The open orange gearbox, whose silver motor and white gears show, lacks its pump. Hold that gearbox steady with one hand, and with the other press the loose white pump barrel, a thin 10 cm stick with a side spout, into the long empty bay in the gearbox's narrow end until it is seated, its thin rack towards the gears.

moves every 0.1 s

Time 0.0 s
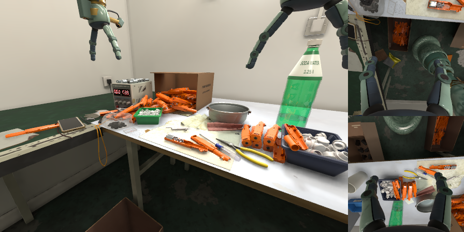C519 R539498296500600500415500552084t500451596i500549597e584463254 L459493336500600500585500448083t500550596i500451597e415468294 E532519

R500501499t500501500i500499500 L500500499t500499500i500501500
R500501500501502501500t500509500i500488500 L503502501500502499500t500490500i500512500
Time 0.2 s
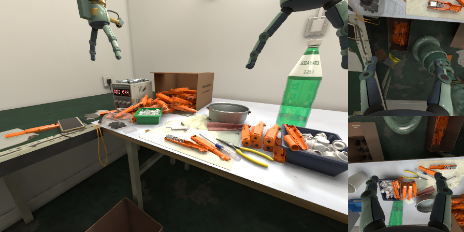C519 R539498296500600500415500553084t500451597i500548597e584463254 L459493337500600500585500447083t500549596i500452597e415468294 E532519

R499501502502505501500t500512500 L509504505501505498500t500488500
R497503506503511502500t500511500i500489500 L518506512501511496500t500489500i500511500e510495510
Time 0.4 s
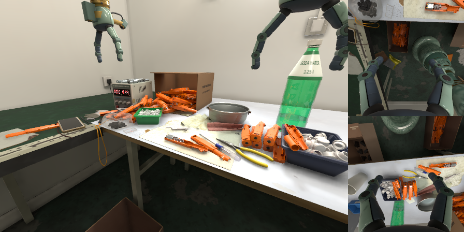C519 R538498297499600502418498557068t500460597i500538597e584464254 L462494338502600501582499443067t500540597i500461597e416467295 E532519

R495504510505517504500t500508499i500490499 L527509519501517494500t500492499i500510499
R494505512506520506500t500507500i500489500 L533512523502521493500t500494500i500511500
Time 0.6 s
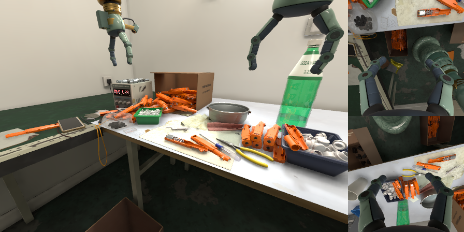C519 R537499300496600506427493568058t500465596i500533597e584464254 L469497343507600501573495432058t500535596i500466597e420465298 E532519

R494505512507522507500i500489500 L535512524503522492500t500495500i500511500
R494506513506523508500t500506500i500488500 L535512525504522492500t500495500i500512500
